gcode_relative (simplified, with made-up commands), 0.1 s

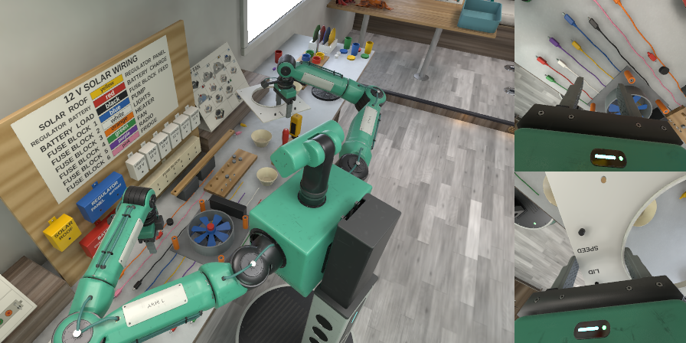R 508 -431 293, 0 -1 -100, 94 -34 0, 75. L 408 334 209, 0 1 -100, 76 -65 -1, 56. Base. Camera -267 577 1160, 48 -52 -70, -73 -68 1

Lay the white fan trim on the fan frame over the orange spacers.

T1 G91 G1 X-13.0 Y25.1 Z-2.3 A-0.1 B0.1 C6.7 S65.1
